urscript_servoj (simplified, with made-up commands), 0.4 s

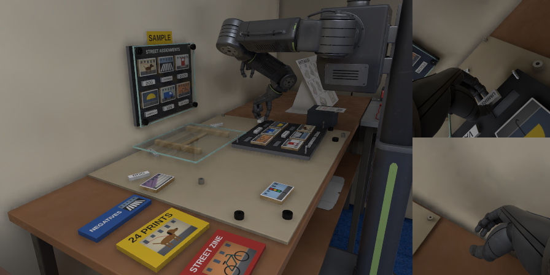R joints 107 66 -111 112 60 -63 66, 544 -302 202, 0 0 -100, 98 -18 0, 24, tips 13 21 104, 20 57 105, 6 58 105, -8 34 55, -18 33 50. L joints 93 -1 -120 116 45 -81 127, 373 -78 62, 0 0 -100, -100 8 0, 11, tips 13 -26 104, 20 -50 105, 5 -50 105, -8 -36 47, -18 -35 43. Torso joints 723. Base. Camera -80 1068 394, 51 -80 -32, -85 -53 -2
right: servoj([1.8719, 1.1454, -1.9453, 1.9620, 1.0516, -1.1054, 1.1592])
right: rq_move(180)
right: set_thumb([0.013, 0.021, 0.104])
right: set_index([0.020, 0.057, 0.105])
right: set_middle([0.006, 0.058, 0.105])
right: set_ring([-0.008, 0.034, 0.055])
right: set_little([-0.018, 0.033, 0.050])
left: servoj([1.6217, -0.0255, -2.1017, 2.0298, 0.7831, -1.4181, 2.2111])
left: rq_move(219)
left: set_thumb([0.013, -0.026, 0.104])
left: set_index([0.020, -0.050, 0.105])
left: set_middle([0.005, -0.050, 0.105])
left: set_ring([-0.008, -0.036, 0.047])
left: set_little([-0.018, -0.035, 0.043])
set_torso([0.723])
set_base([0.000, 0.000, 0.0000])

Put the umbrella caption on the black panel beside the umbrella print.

right: servoj([1.8728, 1.1432, -1.9444, 1.9618, 1.0531, -1.1069, 1.1598])
right: rq_move(179)
right: set_index([0.020, 0.056, 0.105])
left: servoj([1.6545, -0.1983, -2.1604, 1.9311, 0.8964, -1.4171, 2.3875])
left: rq_move(255)
left: set_thumb([0.013, -0.038, 0.101])
left: set_index([0.019, -0.044, 0.103])
left: set_middle([0.005, -0.043, 0.102])
left: set_ring([-0.008, -0.035, 0.048])
